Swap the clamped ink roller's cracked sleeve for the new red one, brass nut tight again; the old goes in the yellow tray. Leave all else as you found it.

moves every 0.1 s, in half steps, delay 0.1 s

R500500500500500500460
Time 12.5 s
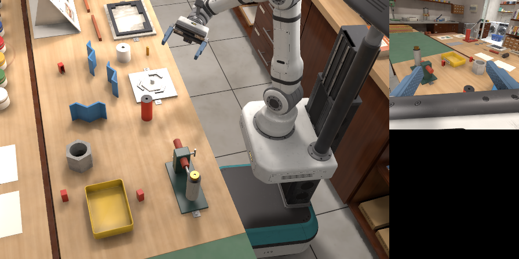C550 R509751545462507408408483536110e586691551

R501500496502500499460
R501502487503500497460
R502506470509500493460
R506508453516500489460
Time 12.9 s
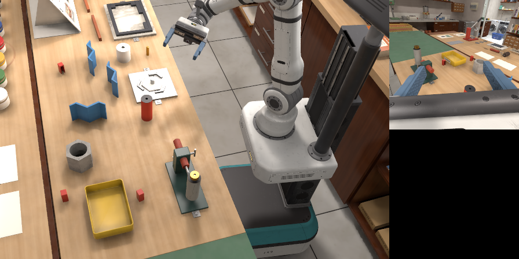C550 R509751543463509408408484536095e587690550

R508510431523500487460
R509516412529502484465
R510520400533504478500
R512520393537504475500
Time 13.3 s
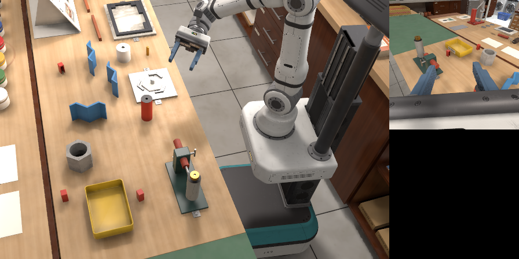C550 R510754528464529411407488534059e597688541

R513518389539504477500
R513520389539504477500
R513520389539504477500
R513518389539504477500
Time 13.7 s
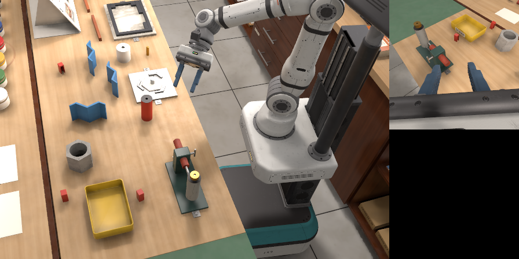C550 R513759504470558425406495534046e613688534

R513518389540506479500
R513516391540508479500
R513516391540508479500
R513516389540506479500
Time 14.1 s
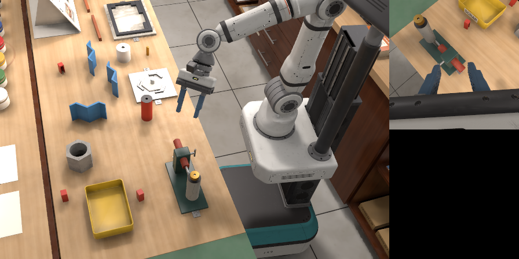C550 R516763481478582447407499537046e615689539

R513518389540506481500
R513518391540508481500
R515516396538508481500
R514514401536508482500
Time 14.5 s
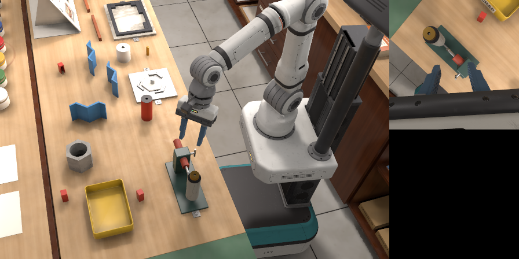C550 R519766458489596474409501542046e598688532

R512510416531506485500
R509508433524506489500
R508506454517504493500
R506504469511502495500
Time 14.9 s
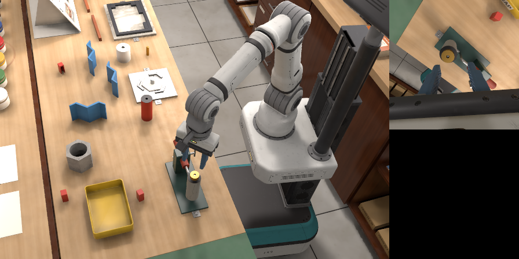C550 R521768442498600496411500546046e584692514

R502502483505500496500
R500500494501500498500
hold
hold
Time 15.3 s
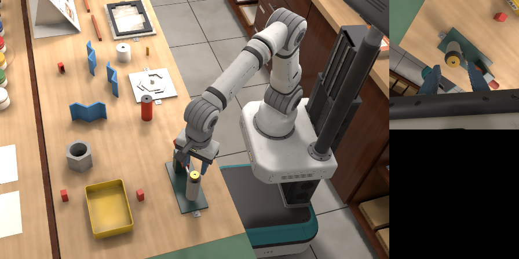C550 R522768439500600500412500547046e581695508

R501502502500500500490
R501510502
R502522501
R504538501
R505548503
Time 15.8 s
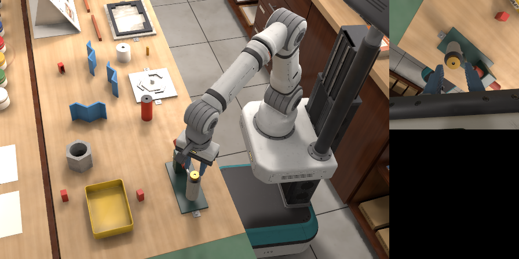C550 R522773439500600500412500547036e581695508

R502542501
R500528500
R500514500
hold
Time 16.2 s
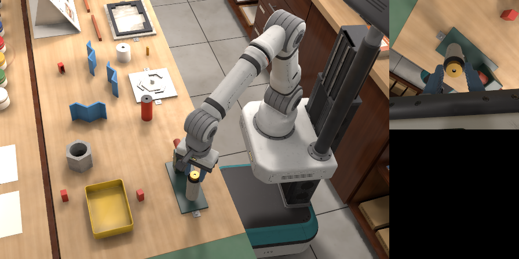C550 R523780439500600500412500547036e580695507

hold
R500500500500500500464
hold
hold
hold
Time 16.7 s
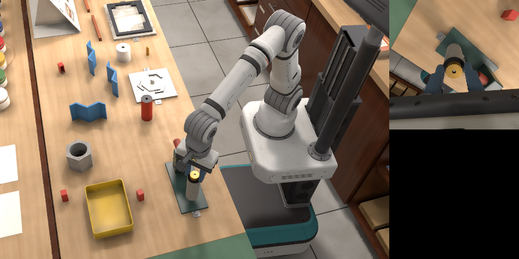C550 R523780439500600500412500547030e580695507

hold
hold
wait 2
R500500500500454500500
R500500500500406500500
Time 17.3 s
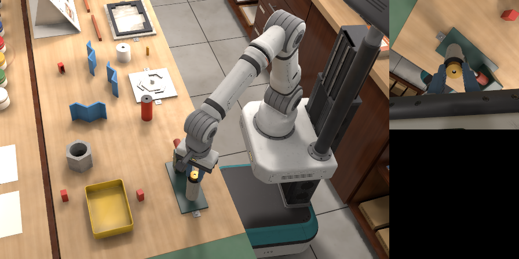C550 R523780439500600500407500536027e580695507

R500500500500386500500
R500500500500384500500
R500500500500384500500
R500500500500386500500
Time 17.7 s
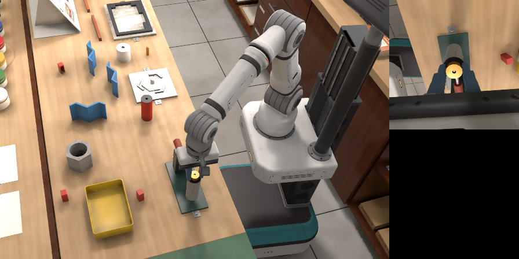C550 R523780439500600500407500464027e580695507

R500500500500386500500
R500500500500386500500
R500500500500386500500
R500500500500386500500
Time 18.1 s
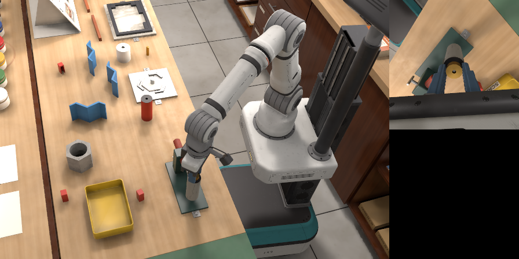C550 R523780439500600500464500407027e580695507

R500500500500386500500
R500500500500386500500
R500500500500386500500
R500500500500386500500
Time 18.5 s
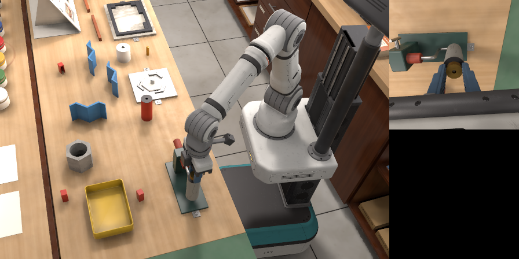C550 R523780440500600500545500411027e580695507

R499500498500386500500
R499500498500386500500
R499500498500386500500
R499500498500386500500
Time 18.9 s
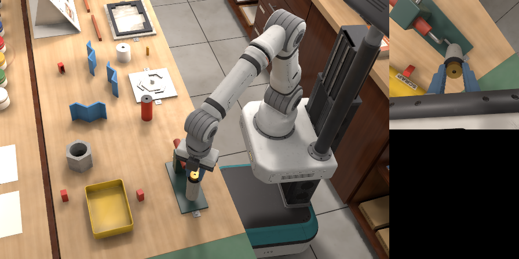C550 R523780440500600500596500473027e580695507

R499500498500386500500
R499500498500386500500
R501500498500386500500
R501498498500384500500
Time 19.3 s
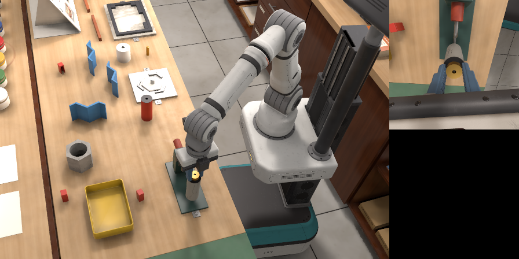C550 R523780440500600500585500553027e580695507

R502498499500384500500
R502498499500386500500
R502496499500386500500
R502496499500386500500
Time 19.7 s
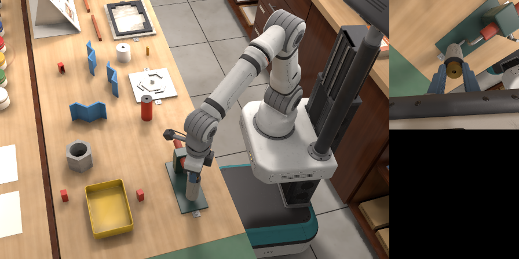C550 R523780439500600500517500598027e580695507

R502494499500386500500
R502494499500394500500
R502494499500432500500
R502494499500474500500
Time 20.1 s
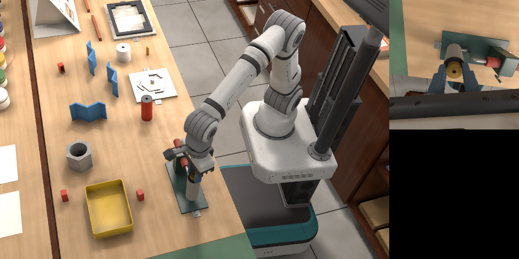C550 R523780439500600500443500582027e580695507

hold
hold
R502494499500500500510
R502494499500500500507
hold
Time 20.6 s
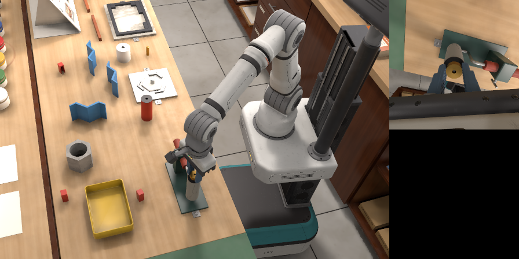C550 R523780439500600500439500579027e580695507

hold
R498500501500508500500
R498500501500548500500
R500500500500590500500
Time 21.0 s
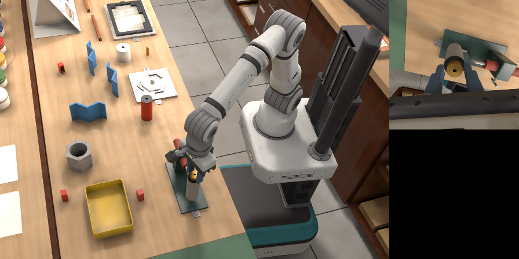C550 R523779439500600500440500580034e580695507

R500500500500610500500
R500500500500612500500
R501500502500614500500
R500500500500614500500
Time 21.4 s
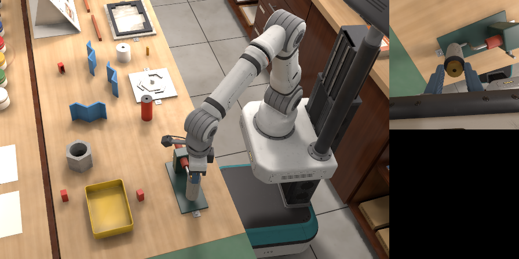C550 R523779439500600500509500600034e580695507

R500500500500614500500
R500500500500614500500
R500500500500614500500
R500500500500614500500
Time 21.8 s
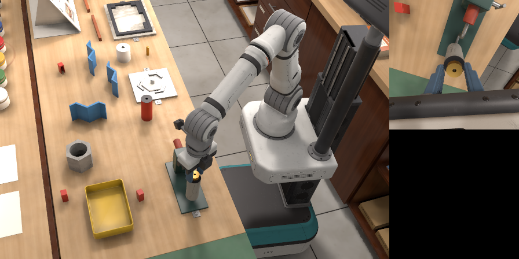C550 R523779439500600500580500560034e580695507

R500500500500614500500
R500500500500614500500
R500500500500614500500
R500500500500614500500
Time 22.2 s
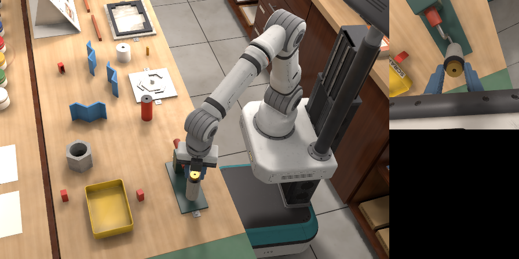C550 R523779439500600500596500471034e580695507

R500500500500614500500
R500500500500614500500
R500500500500614500500
R500500500500614500500
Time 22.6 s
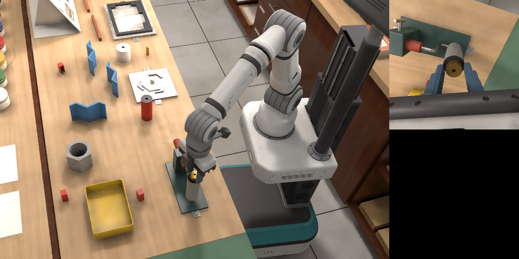C550 R523779439500600500543500410034e580695507

R500500500500614500500
R500500500498614501500
R500500500498614501500
R501500502500614500500
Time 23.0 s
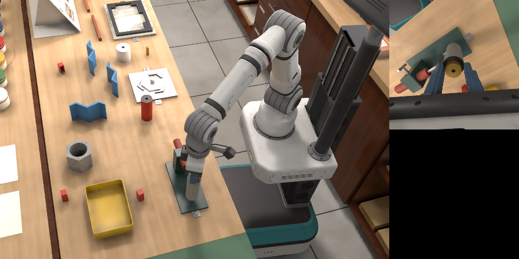C550 R522779439500600500472500404034e580695507

R501502502500614500500
R500502500500614500500
R500500500500614500500
R500500500500614500500
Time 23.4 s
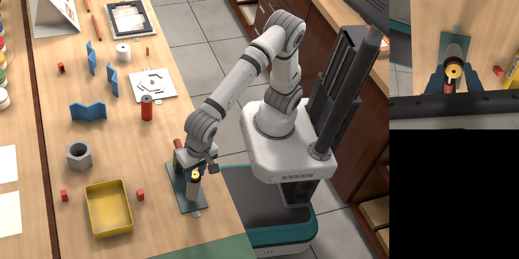C550 R523780439500600500410500456034e580695507

R500500500498614501500
R500500500498608501500
R500500500500568500500
R500500500500526500500
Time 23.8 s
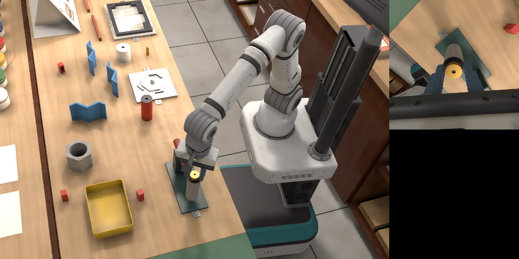C550 R522780439500600500409500542034e580695507

hold
R500498500500500500466
hold
R500500500
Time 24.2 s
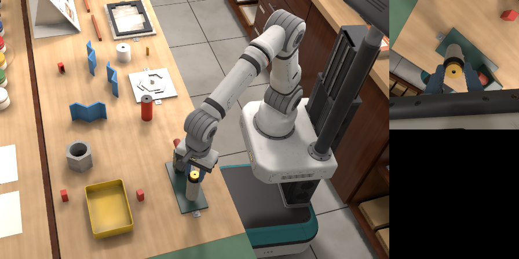C550 R522780439500600500412500547034e580695507

hold
hold
hold
R500500500500492500500
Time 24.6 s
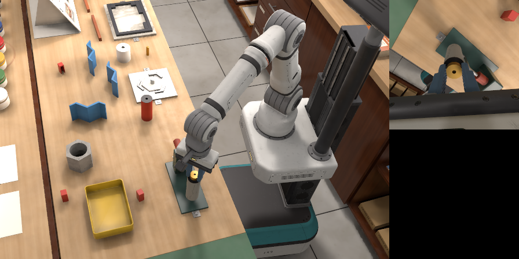C550 R523780439500600500412500547025e580695507

R500500500500452500500
R500500500500412500500
R500500500500390500500
R498500501500386500500
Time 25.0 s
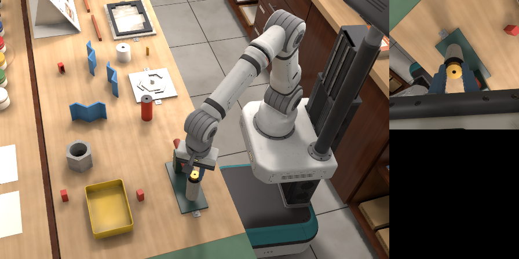C550 R523780439500600500401500516025e580695507

R498500501500386500500
R498500501500386500500
R498500501500386500500
R498500501500386500500
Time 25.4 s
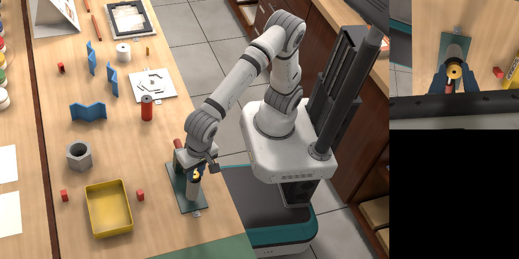C550 R523780439500600500422500437025e580695507

R498500501500386500500
R496500501500386500500
R496500499500386500500
R496500499500386500500
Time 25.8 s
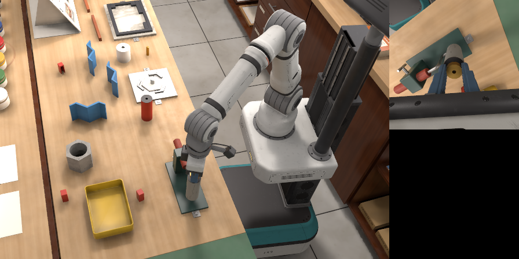C550 R523780439500600500494500400025e580695507

R496500499500386500500
R498500499500386500500
R498500499500386500500
R497500497500386500500
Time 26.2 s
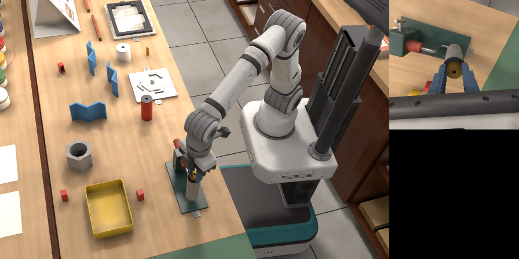C550 R523780440500600500570500428025e580695507

R497500497500386500500
R497500497500384500500
R499500496500384500500
R499500496500386500500
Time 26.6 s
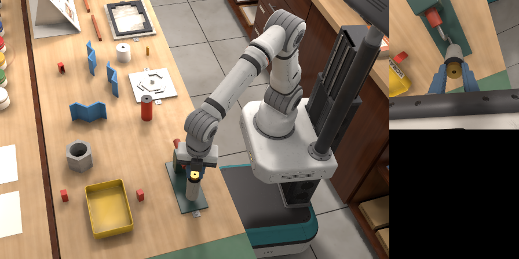C550 R523779440500600500600500504025e580695507

R499500496500386500500
R499500498500386500500
R499498498500386500500
R499498498500386500500
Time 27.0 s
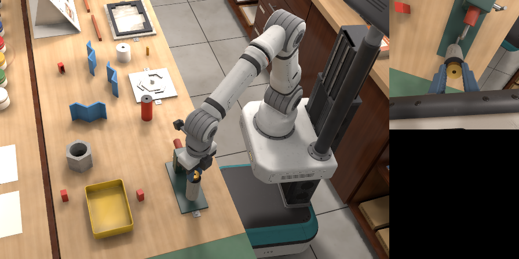C550 R522779440500600500564500577025e580695507

R501496498500386500500
R501496498500386500500
R502494499500386500500
R500494500500394500500
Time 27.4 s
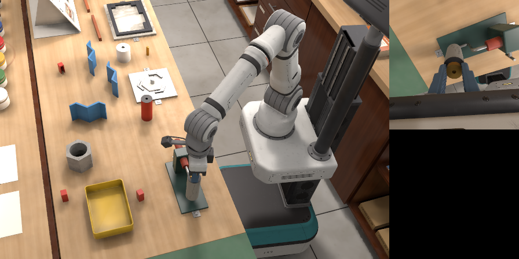C550 R522779439500600500486500599025e580695507

R500494500500432500500
R500494500500474500500
hold
hold
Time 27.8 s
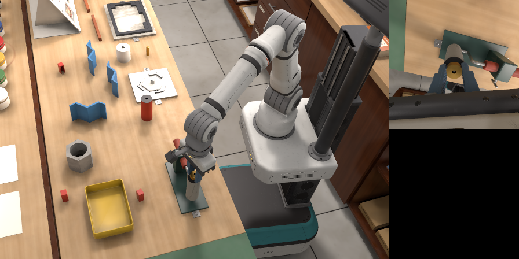C550 R522779439500600500439500580025e580695507

R500494500500500500510
R500494500500500500509
hold
hold
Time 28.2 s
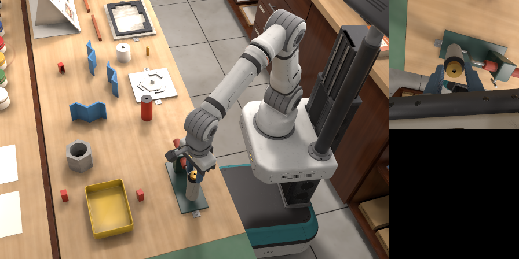C550 R522778439500600500439500579034e580695507

R500502500500508500500
R501500502500546500500
R501500502500588500500
R500500500500610500500
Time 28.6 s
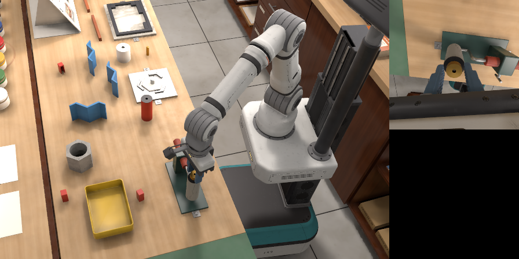C550 R522779439500600500468500595034e580695507

R500500500500614500500
R502500499500614500500
R502500499500614500500
R500500500500614500500
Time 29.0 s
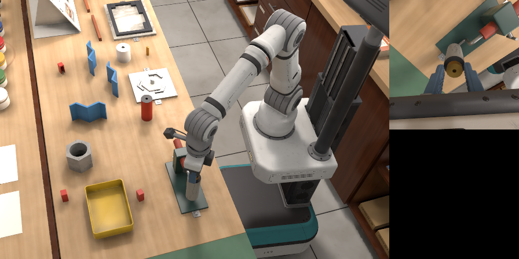C550 R523779439500600500539500592034e580695507

R500500500500614500500
R500500500500614500500
R500500500500614500500
R500500500500614500500
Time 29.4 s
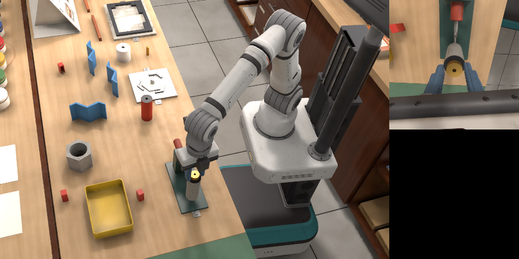C550 R523779439500600500594500533034e580695507

R500500500500614500500
R500500500500614500500
R500502500500614500500
R500500500498614501500
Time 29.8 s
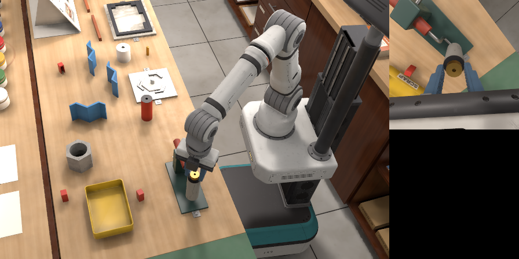C550 R523779439500600500588500452034e580695507

R500500500498614501500
R501500502500614500500
R500500500500614500500
R500500500500614500500
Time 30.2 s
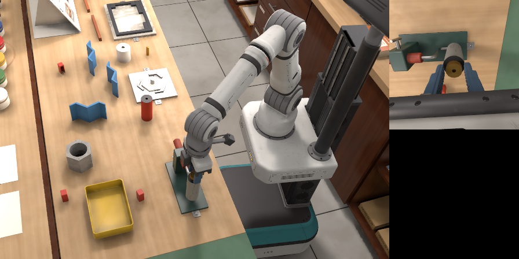C550 R523779439500600500523500403034e580695507

R500500500500614500500
R500500500500614500500
R500500500498614501500
R500500500498614501500
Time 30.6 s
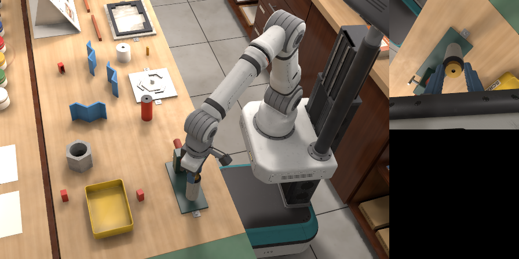C550 R522779439500600501444500417034e580695507

R500500500500614500500
R500500500500614500500
R500500500500614500500
R501500502500614500500
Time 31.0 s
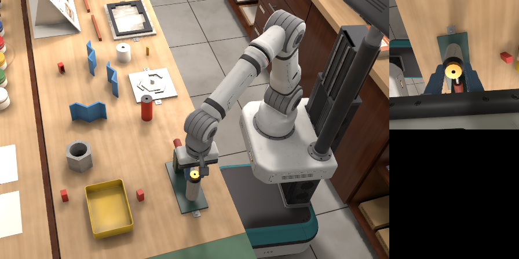C550 R522779439500600500401500487034e580695507

R500500500500606500500
R500500500500568500500
R500500500500526500500
R500500500
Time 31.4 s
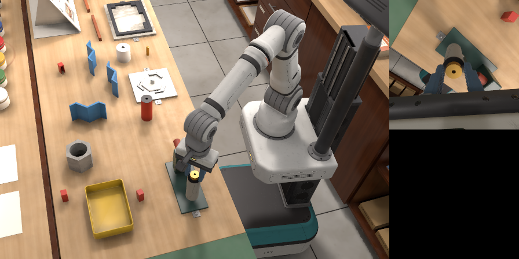C550 R522779439500600500411500546034e580695507

R500500500500500500466
hold
hold
hold
hold
